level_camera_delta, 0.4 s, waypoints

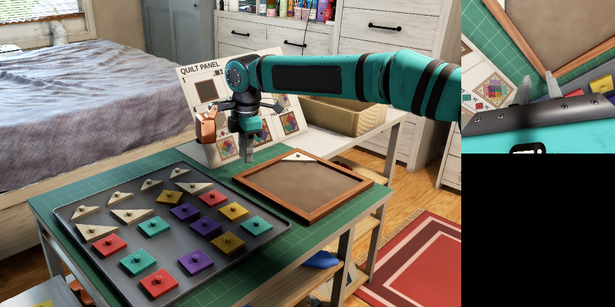R 36 487 950, 0 100 0, 32 0 -95, 30. Camera 1411, 0 45 89, 100 1 0

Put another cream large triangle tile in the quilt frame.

R370513428500500501500
